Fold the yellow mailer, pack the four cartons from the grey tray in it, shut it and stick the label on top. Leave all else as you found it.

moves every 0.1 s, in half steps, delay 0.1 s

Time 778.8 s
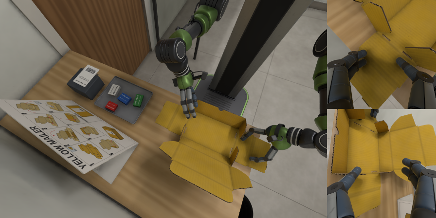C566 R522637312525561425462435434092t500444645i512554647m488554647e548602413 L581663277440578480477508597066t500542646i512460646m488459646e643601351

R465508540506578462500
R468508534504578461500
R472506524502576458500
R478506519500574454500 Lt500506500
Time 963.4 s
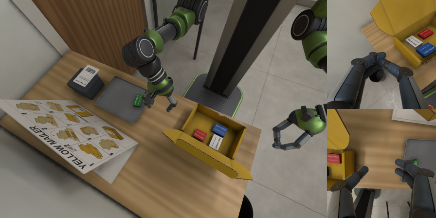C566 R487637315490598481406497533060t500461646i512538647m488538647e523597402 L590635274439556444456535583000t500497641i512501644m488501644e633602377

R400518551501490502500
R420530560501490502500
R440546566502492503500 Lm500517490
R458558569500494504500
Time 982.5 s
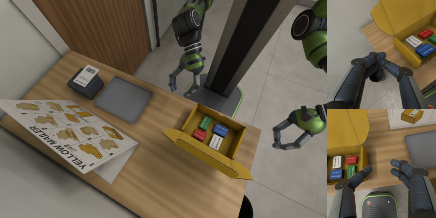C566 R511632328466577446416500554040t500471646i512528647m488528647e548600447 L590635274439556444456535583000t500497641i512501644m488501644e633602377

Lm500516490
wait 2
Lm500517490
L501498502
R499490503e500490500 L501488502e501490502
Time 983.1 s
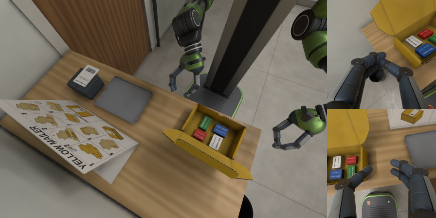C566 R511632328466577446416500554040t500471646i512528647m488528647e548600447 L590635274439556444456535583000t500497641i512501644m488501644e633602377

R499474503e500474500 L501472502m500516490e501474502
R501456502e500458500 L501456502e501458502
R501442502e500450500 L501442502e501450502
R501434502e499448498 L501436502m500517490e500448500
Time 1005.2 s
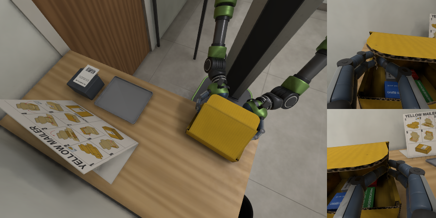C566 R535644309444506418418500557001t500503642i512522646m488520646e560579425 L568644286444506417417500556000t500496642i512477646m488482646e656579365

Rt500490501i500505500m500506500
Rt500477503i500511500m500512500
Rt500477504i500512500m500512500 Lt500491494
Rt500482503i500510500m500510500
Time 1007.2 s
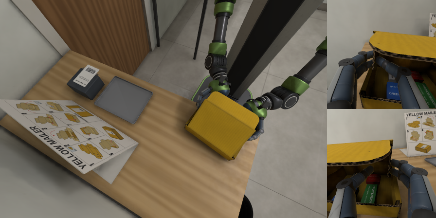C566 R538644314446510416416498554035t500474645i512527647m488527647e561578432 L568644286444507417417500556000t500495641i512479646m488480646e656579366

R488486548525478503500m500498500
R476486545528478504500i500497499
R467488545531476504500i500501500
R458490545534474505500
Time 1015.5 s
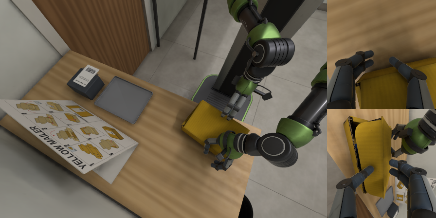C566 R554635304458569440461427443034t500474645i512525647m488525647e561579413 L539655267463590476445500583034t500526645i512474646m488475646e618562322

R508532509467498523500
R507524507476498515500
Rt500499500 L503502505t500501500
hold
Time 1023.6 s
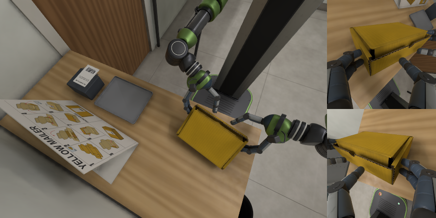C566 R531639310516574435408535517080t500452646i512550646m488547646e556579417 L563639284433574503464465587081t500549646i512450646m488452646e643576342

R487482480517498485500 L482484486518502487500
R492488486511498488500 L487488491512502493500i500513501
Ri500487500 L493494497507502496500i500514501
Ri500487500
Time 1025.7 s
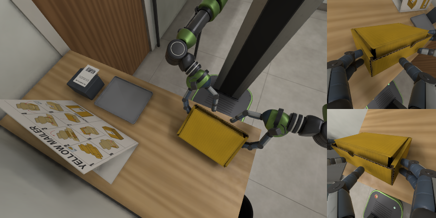C566 R531641313513569429404528509079t500452646i512549646m488547647e556579417 L565642288428569490461472588080t500549646i512452646m488452646e646578349

R516544525464490522500 L515544543465496527500i500517500
R516544525464490525500 L515546543464496525500
R517544523465492524500 L514544538464498522500
R515542521468494520500i500482500 L510542531468498520500
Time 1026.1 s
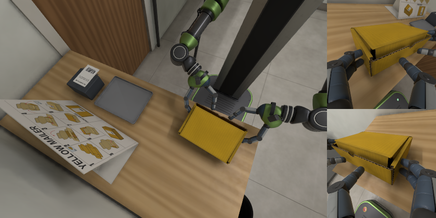C566 R533649317508553416401515500079t500452646i512549646m488547647e559579421 L568649294419553474461485591080t500549646i512452646m488452646e652579359

R515538517473494517500 L508538524471500518500
R513534513476496515500 L504534518476502515500
R513528509482496513500 L504528514481502512500i500518500
R510520505485498510500i500482500 L503520512485504510500
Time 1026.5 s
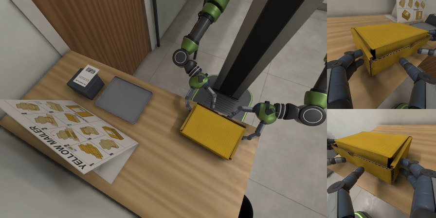C566 R534655320504539408400504497079t500452646i512548646m488547647e559579420 L569655297415539465460496592080t500549646i512452646m488452646e652579361

R509512504 L501512509
R507506503495498503500
R506502501499496503500 L497502507
hold
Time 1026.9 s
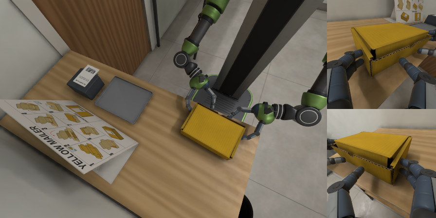C566 R535657320503534406400500497079t500452646i512548647m488547647e557579419 L570657298414534463460500592080t500549646i512452646m488452646e652579359

hold
R493498507 L510498496
R482494516 L522494491
R482470528 L534468498
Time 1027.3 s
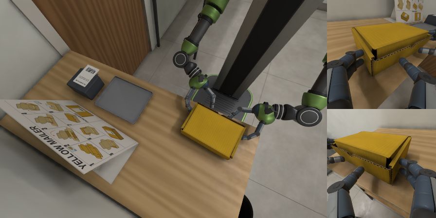C566 R534657321503534406400500496076t500452646i512543647m488547647e557579419 L571657297414534463461500592077t500549646i512457647m488452646e652579359

R493444535501498502500i500491500 L539438506497502499500i500509500
R506424532506496513500i500498500 L542414500490508492500i500502500
R510420524511496526500i500510500 L543406485480516484500i500490500
R513432513517494539500i500514500 L538420469472524475500i500486500
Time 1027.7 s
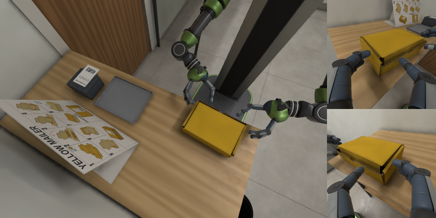C566 R533648326504537407400496494071t500452646i512532647m488547647e564579425 L578646297413536465464504593072t500549646i512468647m488452646e655579367

R512448504521494546500i500513500 L532442464466528469500i500487500
R511464498524494549500i500508500 L524462459464530466500i500492500
R508476495522494547500 L519474459464530466500
R505486497516496533500 L512484471475522475500i500498500
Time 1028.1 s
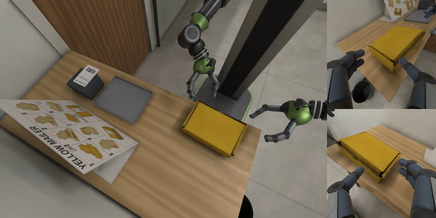C566 R535639327495549413406469488078t500452646i512546647m488547647e572577436 L583637291416546472484528595079t500549646i512454647m488452646e655579369

R503492501508498516500
hold
hold
hold
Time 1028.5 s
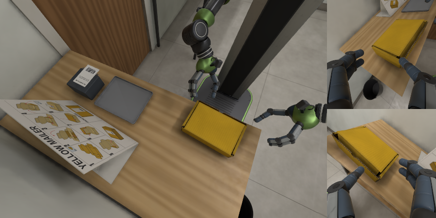C566 R535638327491553416410460485078t500452646i512547647m488547647e572577439 L585635288417550474493537593079t500549646i512453647m488452646e654579366

hold
hold
L499498503
L500498504
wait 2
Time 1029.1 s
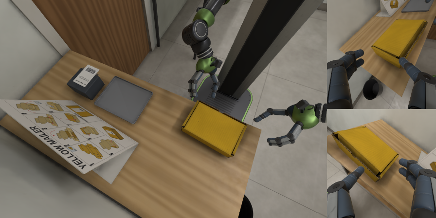C566 R535638327491553416409460485078t500452646i512547647m488547647e572577439 L584635288418550474493537593079t500549646i512453647m488452646e654579366

hold
R516492495512496519500t500504500i500496500m500496500 L508492495487514494500t500496500i500504500m500505500
R531486490522492536500t500512500i500489500m500489500 L516484488475530487500t500495500i500505500
R543482482530486547500i500489500m500489500 L520480483466540483500m500505500
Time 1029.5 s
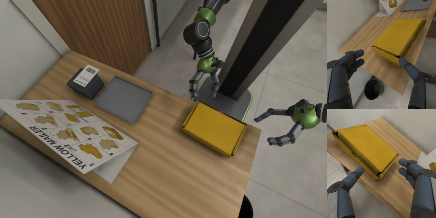C566 R536638326489556418412456482075t500453646i512545647m488546647e572577439 L585635288417551476498540591076t500548646i512454647m488454646e654579366

R546484479531482546500t500512500i500488500m500489500 L519480481463544483500t500495500i500505500m500505500
R545488474535480544500t500512500i500488500m500488500 L517482482463544483500t500495500i500505500m500505500
R546492471537476540500t500504500i500496500m500496500 L513480480462544484500t500495500i500505500m500505500
R546498469537472536500t500510497i500492498m500492498 L510482482462544484500t500495500i500505500m500505500
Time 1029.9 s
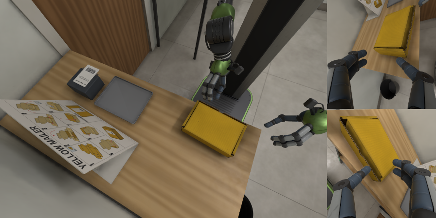C566 R544636323479567429431438462046t500468646i512531647m488532647e565577440 L588631284418555486526559577064t500542646i512460647m488460646e653579361

R546508464538470531500t500504500i500496500m500496500 L507482481461544487500t500495500i500505500m500505500
R546524460539466528500t500508499i500493499m500494499 L503484479461544487500t500495500i500505500m500505500
R543540459539466525500t500518494i500485496m500485496 L502486480462540488500t500495500i500505500m500505500
R532550468535474518500t500503500i500497500m500497500 L499490484471530492500t500495500i500505500m500505500
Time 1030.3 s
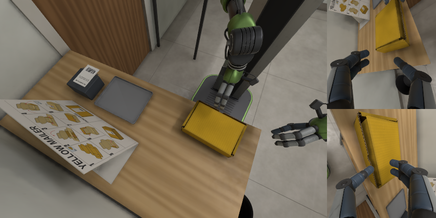C566 R552639316478578441453439436033t500475645i512525646m488526646e560579426 L590629281420560495550571550053t500536646i512465647m488465646e652579358

R519554481530484510500t500495502i500502501m500501501 L500494493482518494500t500495500i500505500m500505500
R508550495518492503500 Lt500495500i500505500m500505500
R503540501i500504501 Lt500495500i500506500m500505500
R500532504t500498500 Lt500495500i500506500m500505500
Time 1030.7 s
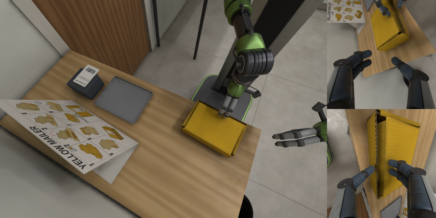C566 R556649312478585453464448423032t500475646i512524646m488524646e560578411 L590628279421562497557574536042t500530646i512471647m488471647e651579356

R499526503502500499500 L499498503500500500500t500495500i500506500m500505500
R499520503 Lt500495500i500506500m500505500
Lt500495500i500506500m500505500
Lt500495500i500506500m500505500
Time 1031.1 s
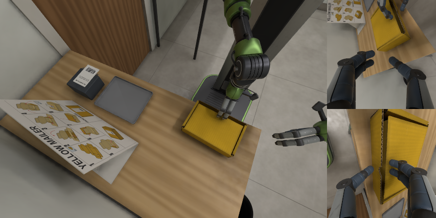C566 R556652312478585453464448422034t500474645i512525646m488525646e560578410 L590628279421562497557574536030t500525646i512478647m488476646e651579356

Lt500495500i500506500m500505500
Lt500495500i500506500m500505500
Lt500495500i500506500m500505500
Lt500495500i500506500m500505500
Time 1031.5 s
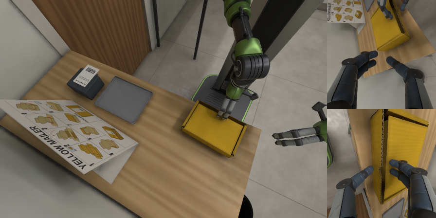C566 R556652313478585453464448423035t500474645i512526646m488526646e560578410 L589628279421562497557574536018t500519646i512484647m488482646e651579356

Lt500495500i500506500m500505500
Lt500495500i500506500m500505500
Rm500499501 Lt500495500i500506500m500505500
Lt500495500i500506500m500505500
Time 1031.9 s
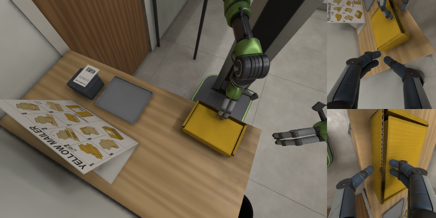C566 R556652313478585453464448423035t500474645i512526646m488526646e560578410 L589628279421562497557574536006t500513646i512491647m488488647e651579356

Lt500495500m500505500
R499486503495500503500i500499501 Lt500495500m500505500
R501458506483500511500 Lt500496500i500501499m500505500
R500432514467500516500i500499500 Lt500491496i500507496m500507497
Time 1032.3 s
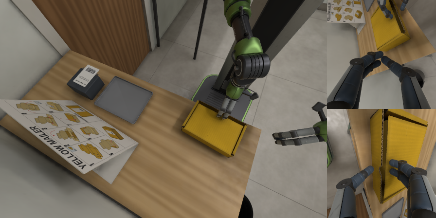C566 R556651313477584451465446423034t500474645i512525647m488525647e560578410 L589628279421562497557574536000t500507646i512496647m488493647e651579356

R494418525455500519500 Lt500483491i500513493m500513494
R475420544454496517500i500500499m500500499 Lt500477486i500518490m500517491
R452430559457490515500 Lt500472479i500524485m500523486
R429448571467486511500i500501500 Lt500474481i500523486m500521487
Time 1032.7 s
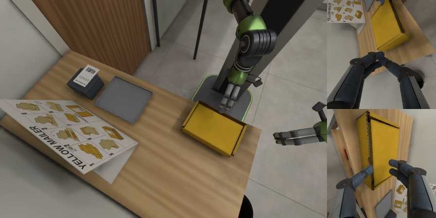C566 R553637317470567432473426439034t500474645i512524647m488525647e559579427 L590628279421562497557574536000t500501643i512498645m488498645e651579356

R416464574475486509500
R410476575484488508500 Lt500479485i500519489m500518489
R410486575490490506500
R431492560494494506500
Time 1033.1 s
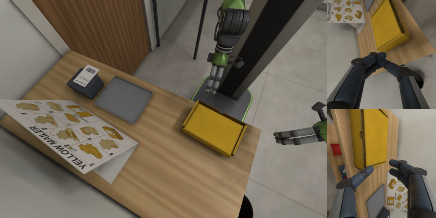C566 R538631330473555421481417448034t500474645i512525647m488525646e563575447 L589628279421562497557574536000t500498641i512502643m488501643e651579356

R463496535
hold
hold
hold
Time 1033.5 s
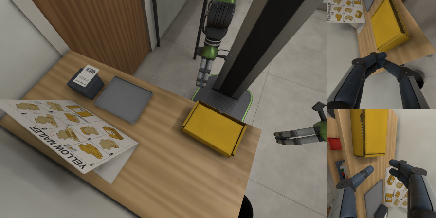C566 R531630335474553419484415449034t500474645i512525647m488525646e570573452 L589628279421562497557574536000t500498641i512503643m488501643e651579356

B500499500
B500490499
B501475498
B501461497
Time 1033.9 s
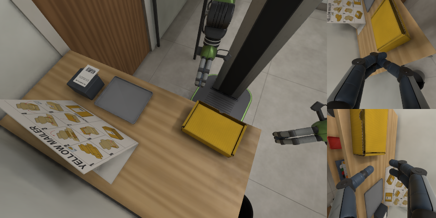C566 R530630336473553420484415449034t500474645i512525647m488525646e569573453 L588628280421561498556574536000t500498641i512503643m488501643e650579356

B501453497
B502452497
B502460497
B501474498
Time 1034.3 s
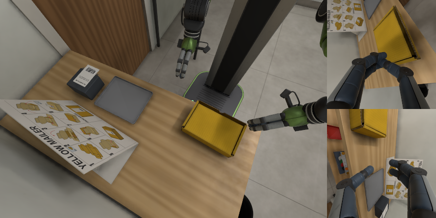C566 R510630349473553420483415450034t500474645i512525647m488525646e554573463 L567627291422562498558574535000t500498641i512503643m488501643e633579366

B500490499
hold
hold
hold
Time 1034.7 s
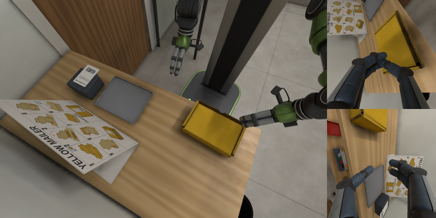C566 R507630350473553420483415449034t500474645i512525647m488525646e547573467 L565628293421562498557574536000t500498641i512503643m488501643e627579369

hold
hold
hold
hold
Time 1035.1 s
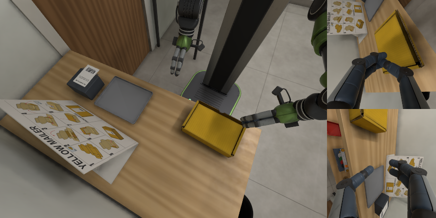C566 R507630350472553420483415450034t500474645i512525647m488525646e548573467 L564628293421562498557574535000t500498641i512503643m488501643e627579369

hold
hold
hold
hold
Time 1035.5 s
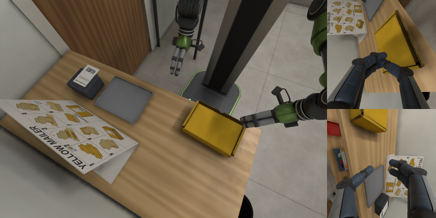C566 R507630350472553420483415449034t500474645i512525647m488525646e548573467 L565628293421562498557574535000t500498641i512503643m488501643e627579369

R454500506498490501500
R411502510496480500500t500506498i500495499m500496499
R380502513496474500500t500503500i500497500m500498500
R376502518497476502500t500507498i500494498m500495499
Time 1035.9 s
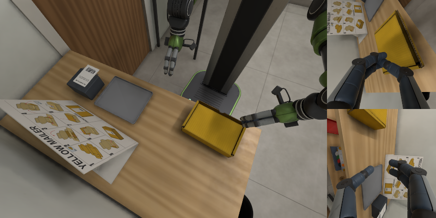C566 R498631351479552417487415450030t500476645i512524646m488523646e551574463 L564628293421562498557574535000t500498641i512503643m488501643e627579369

R378500524497482502500t500499501i500500501m500500501
R380500532497486502500
R383500540496492500500i500502501
R386498548
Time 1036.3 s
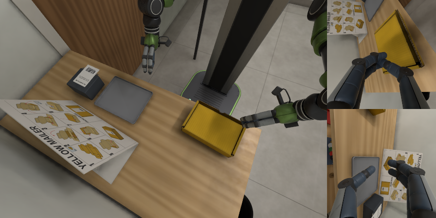C566 R476631355488550414493413451028t500477645i512522647m488523647e551577447 L565628293421562498557574535000t500498641i512503643m488501643e627579369

R386498552497502502500
R388498555497504502500
R391500556496506500500
R392500558496508500500
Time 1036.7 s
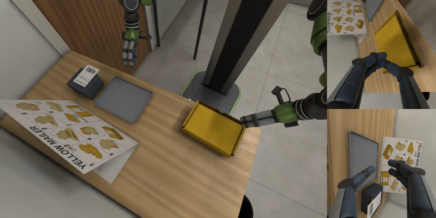C566 R455631364488547413494412453029t500476645i512523647m488523647e541579438 L564628293421562498557574535000t500498641i512503643m488501643e627579369

R393500559497510502500
R394500564497512502500 L504498500
R399504568497516502500 L524498489
R405512571497522502500 L547498477
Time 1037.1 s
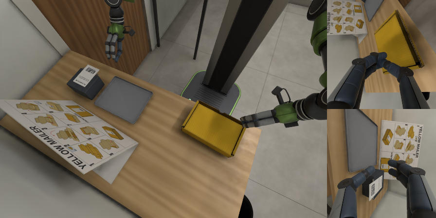C566 R435631375483544412491410457029t500476645i512523647m488523647e529579434 L565628293421562498557574535000t500498641i512503643m488501643e627579369

R419520569497528502500 L578500462500498500500
R431524566496532500500 L597498452
R440526562496534500500 L609498444500498500500
R449526557498534501500 L606498446500498500500
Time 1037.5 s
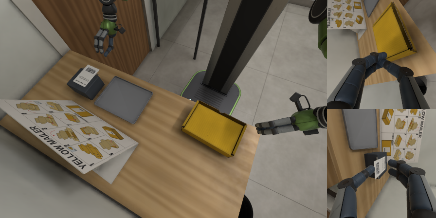C566 R420635387468541415485409461029t500476645i512523647m488523647e520577435 L578628285421562498557574536000t500498641i512503643m488501643e628578366

R468518539498524501500 L573500462
L535500484
R497502507
hold
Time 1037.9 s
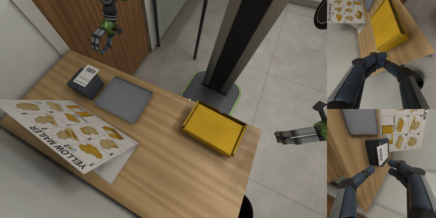C566 R414638394457540419481408465029t500476645i512523647m488523647e518577435 L590628279421561497556574536000t500498641i512503643m488501643e629578361

hold
hold
hold
R503496501 L503500501
hold
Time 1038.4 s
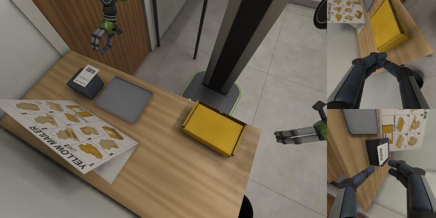C566 R414638394457540419481408465029t500476645i512523647m488523647e518577435 L590628279421562497557574536000t500498641i512503643m488501643e629578361

hold
hold
R498522494488500508500
R495544484475500514500
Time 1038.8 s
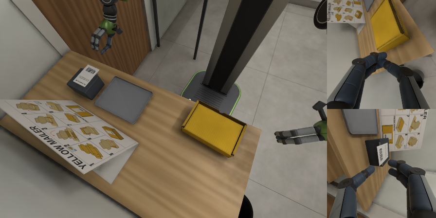C566 R414638394457540419481408465029t500476645i512523647m488523647e518577435 L590628279421562497557574536000t500498641i512503643m488501643e629578361

R487556473470500517500 L501498502
R481550463472502516500
R477536458479502511500
R476524456485502507500
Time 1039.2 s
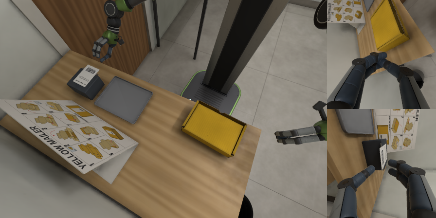C566 R411647388454521414490402481029t500476645i512523647m488523647e512575435 L590628279421562497557574536000t500498641i512503643m488501643e629578361

R477512458492500505500
R480506458495500503500
R480502458497500502500
R481500460
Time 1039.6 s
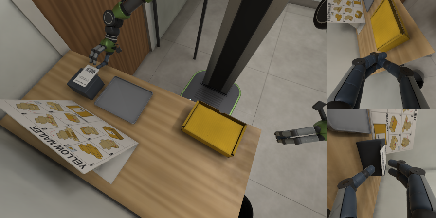C566 R407649380453514413493401487029t500476645i512523647m488523647e501572433 L590628279421562497557574536000t500498641i512503643m488501643e629578361

R485500474
hold
hold
hold
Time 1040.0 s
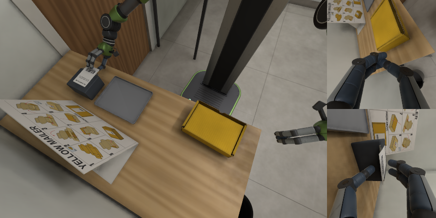C566 R404650375453514413493401488029t500476645i512523647m488523647e495569431 L590628279421562497557574536000t500498641i512503643m488501643e629578361

hold
hold
Rt500505500i500495500m500495500
hold
Ri500495500m500494500
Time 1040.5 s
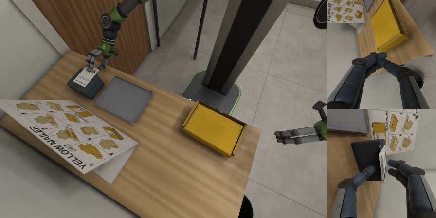C566 R404650375453514413493401488025t500478645i512521647m488521647e495569431 L590628279421562497557574536000t500498641i512503643m488501643e629578361

Rt500505500i500495500m500494500
R503496501t500505500i500495500m500494500
Ri500495500m500494500
Rt500505500i500495500m500494500
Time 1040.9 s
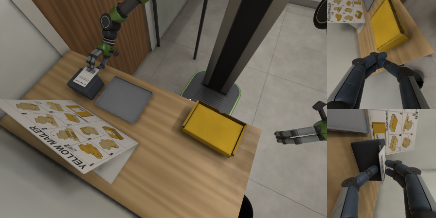C566 R404649375453514413493401488013t500484645i512515647m488514647e496569431 L590628279421562497557574536000t500498641i512503643m488501643e629578361

Rt500505500i500495500m500494500
Rt500505500i500495500m500494500
Rt500505500i500494500m500494500
Rt500505500i500494500
